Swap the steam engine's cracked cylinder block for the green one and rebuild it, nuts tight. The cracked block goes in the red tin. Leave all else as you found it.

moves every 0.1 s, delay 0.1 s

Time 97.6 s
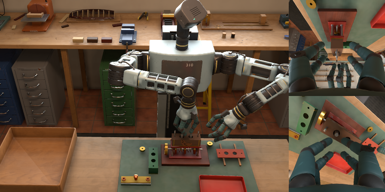C535 R545739525500600500585500553018t519483631i519517631m481516631r481484631e473684553 L576746528433574501498500400053t519534631i519466631m481466631r481534631e666706583

hold
R498500501
R498505501 L497502501
R498511502 L493506501
R498517502 L489511501
R498520502t500506500i500494500m500494500r500506500 L486514502
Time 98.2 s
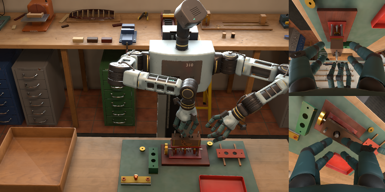C535 R545743525500600500585500553018t519483631i519517631m481516631r481484631e473685552 L574748528433574501498500400053t519534631i519466631m481466631r481534631e666706581

R498520501 L485515502
R499517501t500506500i500494500m500494500r500506500 L485515502e495501490
R499511501t500506500i500494500m500494500r500506500 L485514501e494499489
R499506501t500502500i500499500m500494500r500506500 L486514501t500494500i500506500m500506500r500494500e494501490
R499504501t500502499m500494500r500506500 L488512501t500488500i500512500m500512500r500488500
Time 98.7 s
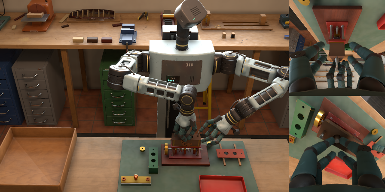C535 R545749525500600500585500553008t519488632i519513632m481509632r481491631e473688551 L569754529433574502498500400052t519534631i519466631m481466631r481534631e664707578

Rt500511495i500484493m500488494r500511494 L491510501t500488500i500512500m500512500r500488500
Rt500519491i500472485m500477486r500522486 L494505501t500495500i500505500m500505500r500495500
Rt500524486i500463476m500469477r500531477 Lt500496498i500507497m500509497r500491497
Rm500471478r500530478 Lt500490495i500518493m500522492r500479492
Lt500482492i500529486m500534485r500467485
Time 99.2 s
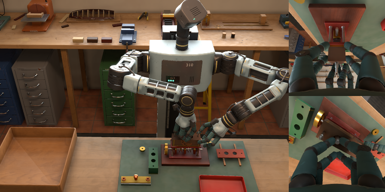C535 R545750525500600500585500553005t519491631i519512632m481504630r481495630e473688551 L566758529433574501498500400022t519520629i519481629m481473631r481526631e662708575

Rm500471479r500529479 Lt500484493i500526488m500535484r500466485
Lt500491497i500514493
Lt500499500i500502500m500530488r500471488
Lt500505503i500493504m500521494r500480494
Lt500511504i500484506m500510497r500490498
R499496501 Lt500512504i500482506m500506499r500494499
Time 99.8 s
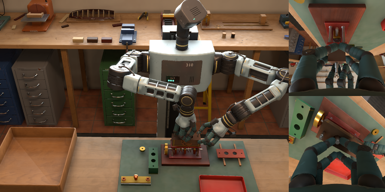C535 R545750525500600500585500553005t519491631i519512632m481505630r481495630e473688551 L566758529433574501498500400006t519514628i519492626m481474631r481526631e662708575

R499490501 Lt500500499i500499501m500520494r500480494
R499480501 Lt500487494i500518491m500533486r500468486
R499471502 Lt500484493i500523488m500535484r500466484
R499463502 Lt500490496i500516491r500466485
R498459501 Lt500497500i500505498m500533486r500468487
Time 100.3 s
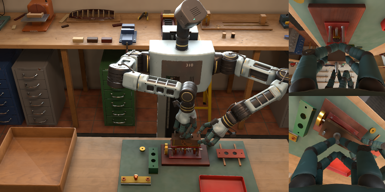C535 R545741525500600500585500553005t519491631i519512632m481505630r481495630e473685552 L566758528433574501498500400000t519509625i519498622m481474631r481525631e662708575

R484463491 Lt500504502i500495502m500524492r500477492
R467476480501500500500 Lt500510504i500487506m500514497r500487497
R453498475 Lt500515505i500479507m500504500r500497500
R447516479 Lt500506502i500491504m500514497r500487497
R449531490 Lt500492497i500510495m500527490r500474490
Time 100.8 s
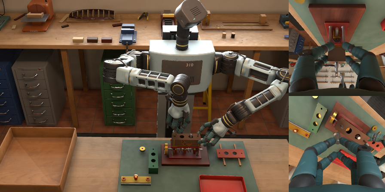C535 R531734517501600501585499553005t519491631i519512632m481505630r481495630e464684555 L566758529433574501498500400023t519521630i519482629m481473631r481526631e662708575

R454539500 Lt500482493i500525488m500536484r500465485
R461542506 Li500521489r500466485
R467540507t499522488 Lt500493497i500511494
R477535505 Lt500501500i500500501m500528489r500473489
R485531504e491511503 Lt500507502i500491504m500519494r500482494
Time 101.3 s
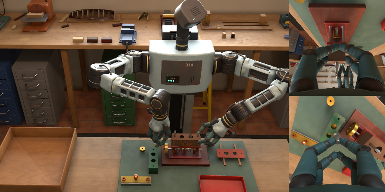C535 R514752518501600500585499553005t518491631i519512632m481505630r481495630e450693560 L566758529433574501498500400000t519510626i519497623m481474631r481526631e662708575

R493524503e496506501 Lt500513504i500482506m500509498r500492498
R497519502 Lt500512504i500482506m500507499r500494499
R499511501 Lt500499500i500500499m500521494r500480494
Lt500486494i500519490m500533486r500468486
Lt500483493i500524488m500535484r500465484
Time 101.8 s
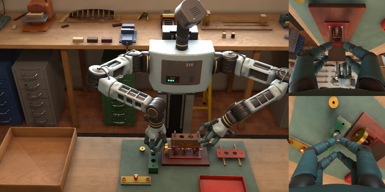C535 R513760518500600500585499553005t518491631i519512632m481505630r481495630e449695560 L566758529433574501498500400010t519515628i519489626m481474631r481526631e662708575

Li500516492r500466485
Lt500497500i500505499m500533486r500468487
Lt500504502i500495503m500524491r500477492
Rt501522489i500463475 Lt500510504i500486506m500514496r500487497
R500500502 Lt500515504i500478507m500503499r500497499
R500502502 Lt500506502i500491504m500514497r500487497
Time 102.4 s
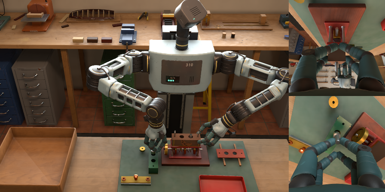C535 R513760518500600500585499553005t519491631i519512632m481505630r481495630e449695560 L566758529433574501498500400009t519516628i519491626m481473631r481526631e662708575

R500503503 Lt500492497i500511495m500527490r500474490
R500504502 Lt500482493i500525488m500535484r500465485
R500504502
R500505501 Lt500493497i500511495
R499506501 Lt500501500i500500501m500528489r500472489
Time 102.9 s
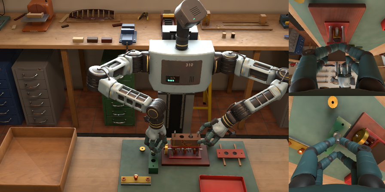C535 R513761519500600500585499553005t519491631i519512632m481505630r481495630e449695560 L566758529433574501498500400000t519509625i519498622m481474631r481526631e662708575

R499506501 Lt500507503i500491504m500519494r500482494
R499506501 Lt500513504i500482506m500508498r500492498
R499507501500500499500 Lt500512504i500482506m500506499r500494499
R499507501 Lt500499500i500500499m500520494r500480494
R499508501501500498500 Lt500486495i500519491m500533487r500468487
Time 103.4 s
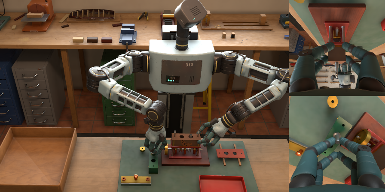C535 R513764519500600501585499553005t519491631i519512632m481505630r481495630e449697560 L566758529433574501498500400020t519520629i519484628m481473631r481527631e662708575

R499508501 Lt500483493i500524488m500535484r500465485
R499508501 Lt500489495i500516492r500466485
R499507501 Lt500497499i500505498m500533486r500468486
R499507501 Lt500504502i500495503m500523492r500477492
R499507501 Lt500510504i500486506m500513497r500487497
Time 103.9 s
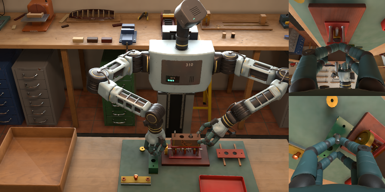C535 R513767519502600502585497553005t519491631i519512632m481505630r481495630e449698559 L566758529433574501498500400000t519510625i519497623m481474631r481526631e662708575

R499508501 Lt500515504i500478507m500503499r500497499
R500508501 Lt500506502i500491504m500513497r500487497
R500508501 Lt500492497i500511495m500527490r500473490
R499507501 Lt500482493i500525488m500535484r500465485
R499506501
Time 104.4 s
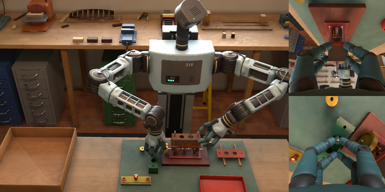C535 R513770519502600502585497553005t519491631i519512632m481505630r481495630e449700559 L566758529433574501498500400010t519515628i519489627m481474631r481526631e662708575

R499505501 Lt500493497i500511495
Lt500501500i500500501m500528489r500472489
Rt500514494i500476487m500481489r500519489 Lt500507503i500491504m500519494r500482494
R500501501t500502499i500496498m500497498r500503498 Lt500513504i500482506m500508498r500492498
R500500502t500498500i500502500m500502500r500498500 Lt500512504i500482506m500506499r500494499
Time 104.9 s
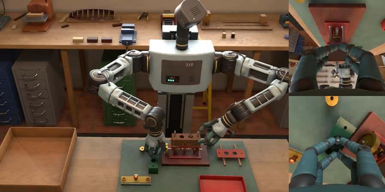C535 R513771519502600502585497553006t519490631i519513632m481505630r481494630e449700559 L566758529433574501498500400009t519516628i519491626m481474631r481527631e662708575

Rt500496500i500504500m500504500r500496500 Lt500499500i500500499m500520494r500480494
Rt500493500i500506500m500509500r500492500 Lt500486494i500519490m500533486r500467486
R499500501t500493500i500506499r500492500 Lt500483493i500524488m500535484r500466485
Rt500493500m500507500 Lt500489495i500516492r500466485
Ri500500499 Lt500497499i500505499m500533486r500468486
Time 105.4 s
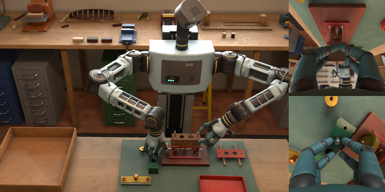C535 R513771519502600502585497553021t519483631i519519631m481514631r481486630e449700559 L566758529433574501498500400000t519509625i519498622m481474631r481526631e662708575

Ri500498500r500498501 Lt500504502i500495503m500523492r500477492
Rt499498500i500497500 Lt500510504i500486506m500514496r500487496
R500499501 Lt500515505i500478507m500503499r500497499
R500495501t499500501m500501501 Lt500504502i500493503m500516496r500484496
R500488501t500501501 Lt500490496i500513494m500529489r500471489
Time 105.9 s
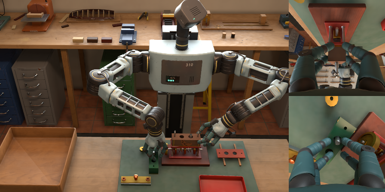C535 R513771519502600502585497553021t518480631i519517631m481516631r481484631e449700559 L566758529433574501498500400023t519521630i519482629m481473631r481527631e662708575

R499475501t500503500 Lt500482493i500525488m500535485r500465485
R500463502 Lt500487494i500520490r500466485
R505451503 Lt500495498i500509496
R512445505 Lt500502501i500498501m500527490r500474490
R522444507500500501500 Lt500508503i500489504m500517495r500484495
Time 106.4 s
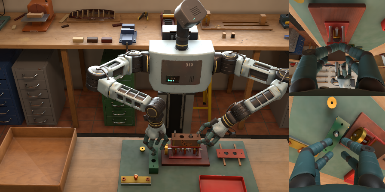C535 R514754519502600501585497553018t518483631i519517631m481517631r481484631e449693560 L566758529433574501498500400000t519510626i519497623m481474631r481526631e662708575

R531448509499500501500e524474493 Lt500514505i500481507m500506499r500494499
R543459509e535476488 Lt500510503i500485505m500509498r500491498
R552472509 Lt500496499i500504499m500523493r500478493
R559487508500500500500 Lt500483493i500523489m500535485r500465485
R560498508
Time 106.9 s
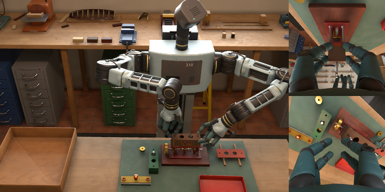C535 R534738523501600500585499553018t518483631i519517631m481517631r481484631e464684555 L566758529433574501498500400006t519513627i519491626m481474631r481526631e662708575

R556504507499500500500 Lt500491496i500514493
R549505506 Lt500499499i500503498m500531487r500470487
R536504505 Lt500505502i500494503m500522493r500479493
R523503504 Lt500511504i500485506m500512497r500489497
R511502503 Lt500515505i500479507m500503499r500497499
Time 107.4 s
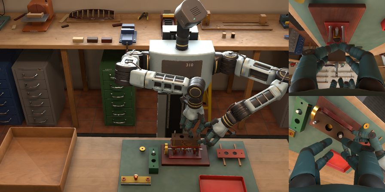C535 R554739525500600500585500552018t518483631i519517631m481517631r481484631e482684551 L566758529433574501498500400005t519514627i519493625m481474631r481526631e662708575

Lt500503501i500494502m500516495r500484495
Lt500489496i500514493m500529489r500471489
Lt500482493i500525488m500535485r500465485
Li500520490r500466485
Lt500495498i500509496
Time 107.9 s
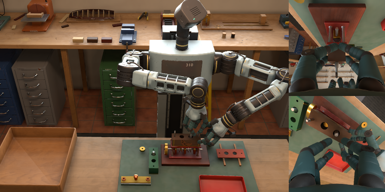C535 R555739525501600500585500553018t518483631i519517631m481517631r481484631e483684551 L566758529433574501498500400000t519509625i519498623m481474631r481526631e662708575

R499500501 Lt500502501i500498502m500526491r500475491
R498505501500500501500 Lt500509503i500488505m500516496r500485496
R498511501 Lt500514505i500480507m500505499r500495499
R498517501 Lt500510503i500486505m500509498r500491498
R499519501t500505500i500495500m500494500r500506500 Lt500496498i500505497m500523492r500477492
R499519501 Lt500482493i500524488m500535485r500465485
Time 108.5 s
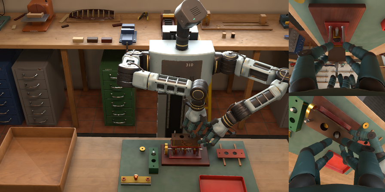C535 R555744525500600500585501553018t518483631i519517631m481517631r481484631e483686550 L566758529433574501498500400023t519521630i519482629m481473631r481527631e662708575

R499516501t500505500m500494500r500506500
R499511501t500505500i500495500m500494500r500506500 Lt500491496i500514493
R499507501t500505500i500495500m500494500r500506500 Lt500499499i500502499m500531487r500470487
Rt501500500i500500499m500494500r500506500 Lt500505502i500494503m500522493r500479493
Rt500505498i500492497m500493497r500507497 Lt500511504i500485506m500512497r500489497
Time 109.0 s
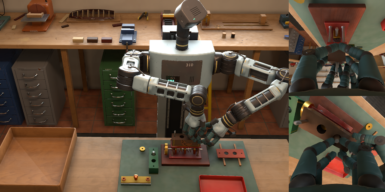C535 R555749525500600500585500552008t518488632i519513632m481508632r481493632e483688550 L566758529433574501498500400000t519510625i519497623m481474631r481526631e662708575

Rt500514493i500479489m500482489r500518489 Lt500515505i500479507m500504500r500497500
Rt500521488i500468481m500471480r500528480 Lt500504501i500494502m500516495r500484495
Rt500522487i500466478m500470478r500530478 Lt500489496i500514494m500529489r500471489
Lt500482493i500525488m500535484r500465485
Li500520490r500466485
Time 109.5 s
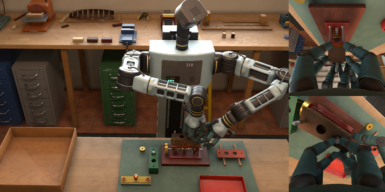C535 R555750525500600500585500553005t518490630i519512631m481505630r481496630e483689550 L566758528433574501498500400007t519514627i519491626m481474631r481526631e662708575

Lt500495498i500509496
R499498502 Lt500502501i500498502m500525491r500475491
R499494502 Lt500509503i500488505m500516496r500485496
R499488502 Lt500514504i500480506m500505499r500495499
R499479501 Lt500510503i500486505m500509498r500491498
